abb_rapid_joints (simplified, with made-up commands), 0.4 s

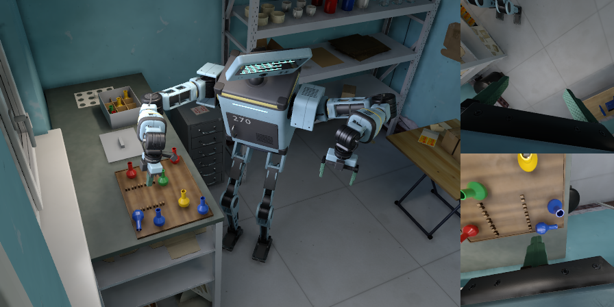R joints 118 30 -87 68 80 -94 78, 647 -251 192, 16 -13 -98, 64 76 0, 0. L joints 21 111 12 112 113 -90 25, 378 456 262, 0 0 -100, 0 100 0, 110. Torso joints 438. Base. Camera 1674 485 1376, -72 -27 -64, -38 93 3
T_ROB_R: MoveAbsJ [117.8,29.7,-87.1,68.2,80.1,-94.0,77.8], v10, fine, tool0;
T_ROB_R: g_MoveTo 0.0;
T_ROB_L: MoveAbsJ [20.8,110.9,11.9,112.4,112.8,-90.4,25.0], v10, fine, tool0;
T_ROB_L: g_MoveTo 110.0;
Set_torso [438.4];
Set_base [0.0,0.0,0.0];

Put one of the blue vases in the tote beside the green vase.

T_ROB_R: MoveAbsJ [116.5,24.5,-87.2,61.6,79.1,-92.5,76.6], v80, fine, tool0;
T_ROB_R: g_MoveTo 25.0;
T_ROB_L: MoveAbsJ [20.7,110.9,11.9,112.3,112.8,-90.4,25.0], v10, fine, tool0;
Set_base [0.1,-0.1,0.0];
